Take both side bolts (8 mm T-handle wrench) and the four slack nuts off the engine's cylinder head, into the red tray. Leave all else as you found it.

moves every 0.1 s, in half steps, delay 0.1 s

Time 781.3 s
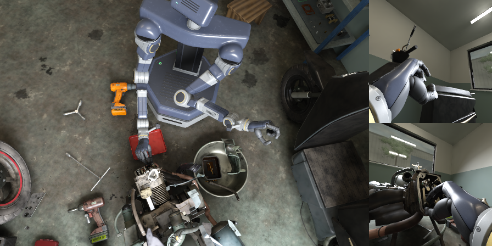C567 R490839325539543419461427443016t515531624i524562625m506562625r490541566l479539560e469824456 L628741329557496418460586468012t518472606i517434608m506457574r490460566l478461560e533797406

R502498502516518466500
R500498502513516471500
R500498500511514477500
R500502498506508487500
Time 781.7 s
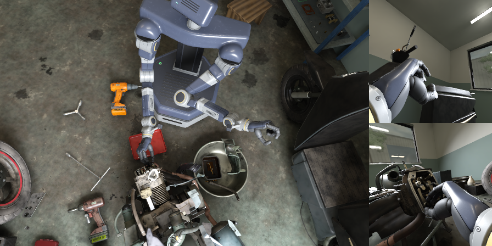C567 R490839325539543418437448443016t515531624i524562625m506562625r490541566l479539560e478825458 L628741329557496418460586468012t518472606i517434608m506457574r490460566l478461560e533797406

R498502496502502496500t500505500i500496500m500495500
hold
Rt500505500i500496500m500495500
Rt500505500i500499500m500495500
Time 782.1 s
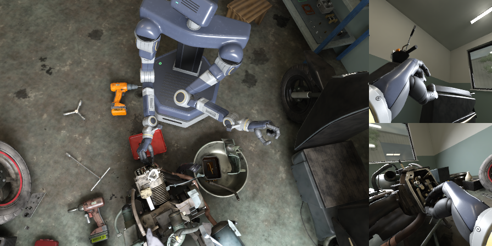C567 R490839325539543419434451443009t515535625i524559625m506558625r490541566l479539560e479825458 L628741329557496418460586468012t518472606i517434608m506457574r490460566l478461560e533797406

R502498500t500500499i500501500m500495500
Rm500494500
Rt500505499i500498500m500498499
Rt501512497i499495498m500496497r500500498l500500498
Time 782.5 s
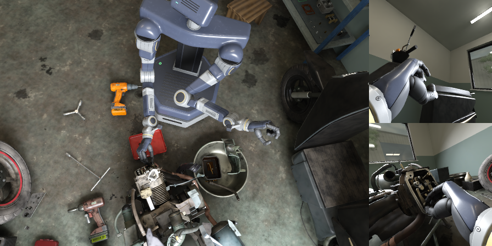C567 R490839325539543418434451443008t515535624i524560625m506554626r490541566l479539560e479825458 L628741329557496418460586468012t518472606i517434608m506457574r490460566l478461560e533797406

Rt502518495i499492498m500494496r500500497l501500497
Rt502519493i498492497m499493496r500500497
Rm499492496r500500497l501501497
Rt501517494r500500497
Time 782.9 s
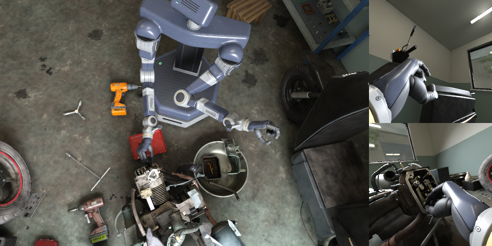C567 R490839325539543419434451443003t515538624i524558625m506555625r490540563l479539557e479825458 L628741329557496418460586468012t518472606i517434608m506457574r490460566l478461560e533797406

Rr500500497l500500498
Rr500500497l500500498
hold
R502498498498498502500r500501497l500501498
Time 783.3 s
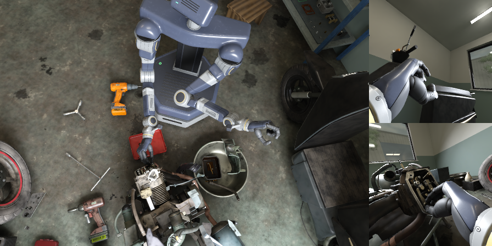C567 R490839325539543419434451443003t515538624i523558625m506555625r490540560l479540554e479825458 L628741329557496418460586468012t518472606i517434608m506457574r490460566l478461560e533797406

R502498498493492513500
R500498498487488523500
R500498498487486527500r499501498l500501499
R502498498487484529500
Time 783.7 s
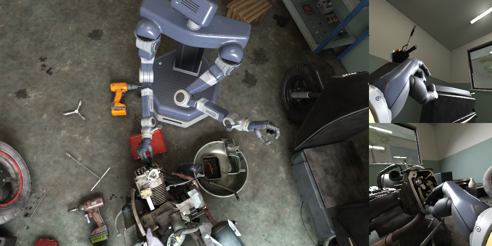C567 R490839325538543418444441442003t515538624i523558625m505554625r490541557l479541552e477825458 L628741329557496418460586468012t518472606i517434608m506457574r490460566l478461560e533797406

R502498498485484529500
R502496498482480536500m500494497r500501499
R502496498472468557500
R502498498463458576500
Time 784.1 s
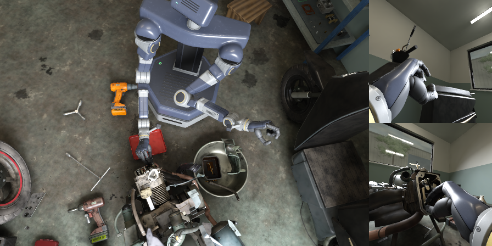C567 R490839325538543418470422445003t516538624i523558625m505554625r490542556l478541551e472824456 L628741329557496418460586468012t518472606i517434608m506457574r490460566l478461560e533797406

R502498500461454582500
R502498500461454582500
R502498500461454584500t499517493
R504498500461454584500
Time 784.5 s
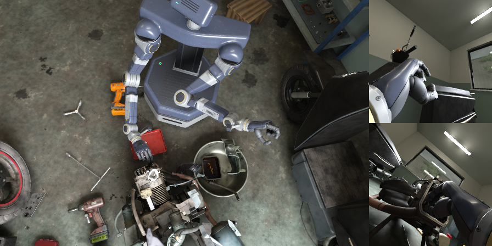C567 R489839325539543418537412471003t516538624i523558625m505554625r490543556l478541551e456819446 L628741329557496418460586468012t518472606i517434608m506457574r490460566l478461560e533797406

R504500500461454584500
R504500500461456584500
R504500500461456584500
R504500500463454584500
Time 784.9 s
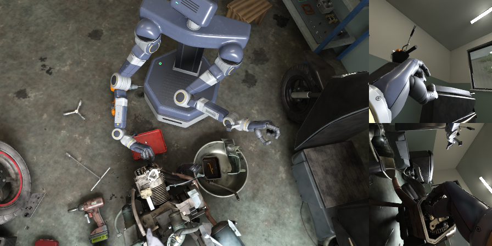C567 R489839324538542418585449514003t515538624i523558625m505554625r490543556l478541551e443808434 L628741329557496418460586468012t518472606i517434608m506457574r490460566l478461560e533797406

R504500500463454584500
R504502500461454584500
R504502502461456584500
R502502502461456584500
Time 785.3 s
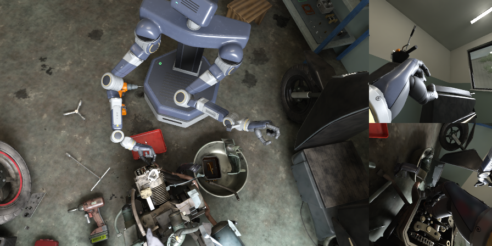C567 R489838324539542418586515549003t515538624i523558625m505554624r490543556l478541551e434795425 L628741329557496418460586468012t518472606i517434608m506457574r490460566l478461560e533797406

R502502500463456584500
R502502500463456584500t498517493m500495498
R502502502461456584500
R502502502461456584500
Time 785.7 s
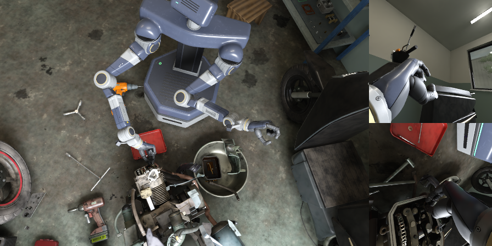C567 R490838325539543418539572557003t515538624i523558625m505554624r490543556l478541551e429780418 L628741329557496418460586468012t518472606i517434608m506457574r490460566l478461560e533797406

R500502500461456584500e513422453
R500502500468462571500t499511497i500496499m500497499
R500500500482480538500t500502500i500499500m500499500
Rt500499500i500501500m500501500
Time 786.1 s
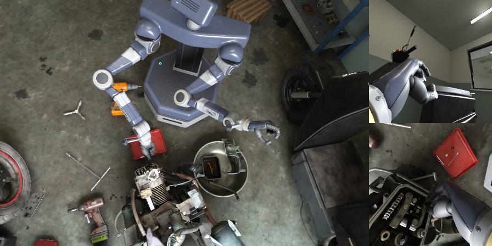C567 R490838325539543419480590538004t514537624i524558625m505554625r490543556l478541551e430764409 L628741329557496418460586468012t518472606i517434608m506457574r490460566l478461560e533797406

Rt500498500i499503500m500503500
R500500498500500502500t500497499i500504499m500505500
Ri500503500
Rt500498500i500502500m500504501
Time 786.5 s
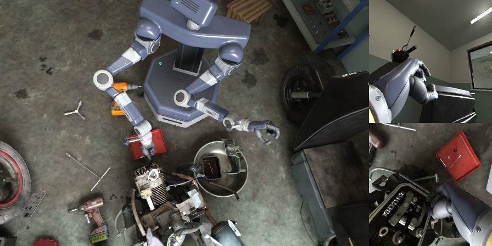C567 R490838324539543419477590537010t514534624i523562625m505557624r490543556l478541551e431763408 L628741329557496418460586468012t518472606i517434608m506457574r490460566l478461560e533797406

Ri500499500m500501500
Ri500498500
Rt501499500i500499500m500502500r500500503l500499502
Rm501503501r500499504l501498505
Rr500498507l500499504
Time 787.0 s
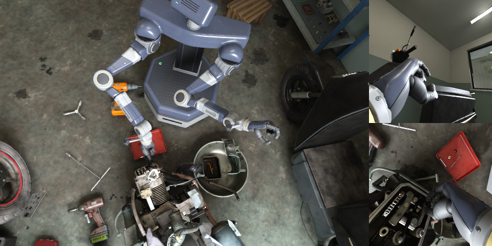C567 R490838324539543419477590537014t515532624i523561625m505560625r490542558l478541552e431763408 L628741329557496418460586468012t518472606i517434608m506457574r490460566l478461560e533797406

Ri500501500r500499504
Rr500500503l500500502
Rr500500502
R498500502r500500502
Rr500500502l500500502
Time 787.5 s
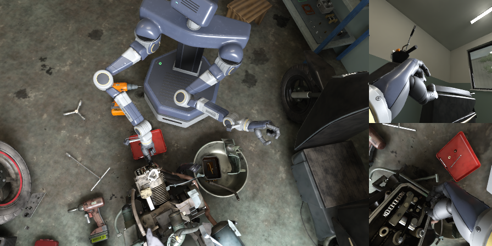C567 R490838324539543419477590537015t515532624i523562625m506562625r490541564l478540557e431763408 L628741329557496418460586468012t518472606i517434608m506457574r490460566l478461560e533797406

hold
Rr500499501l501500501
Rr500499501l501500501
R500498502500502498500
R500498502508510483500l500499501
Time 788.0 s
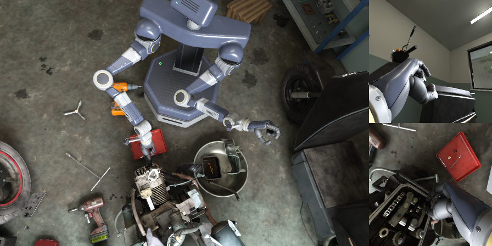C567 R490839325539543419477590537015t515532624i523562625m506562625r490540566l479540559e431763408 L628741329557496418460586468012t518472606i517434608m506457574r490460566l478461560e533797406

R498498502518520464500
R496500502529530441500
R500500502537540422500
R500498500542546412500
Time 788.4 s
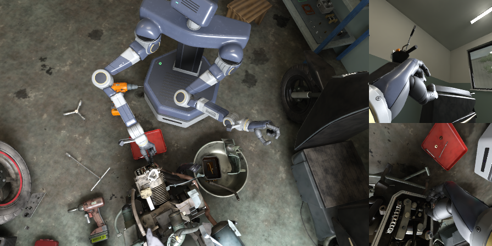C567 R489839325539543419516584552015t515532624i523562625m506562625r490540566l478539560e428769412 L628741329557496418460586468012t518472606i517434608m506457574r490460566l478461560e533797406

R500498500542546410500
R500500502542546410500
R500500502542546410500
R500500502542548412500
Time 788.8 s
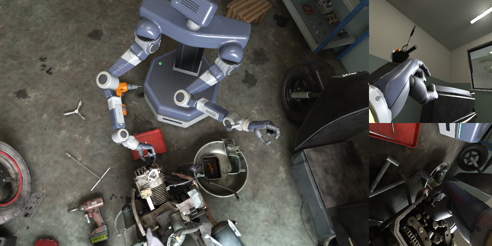C567 R489839325539544419578532555015t515532624i523562625m506562625r490540566l478539560e430787421 L628741329557496418460586468012t518472606i517434608m506457574r490460566l478461560e533797406

R502500502542548412500
R502500500540546412500
R500500500540546412500
R502500502542548412500
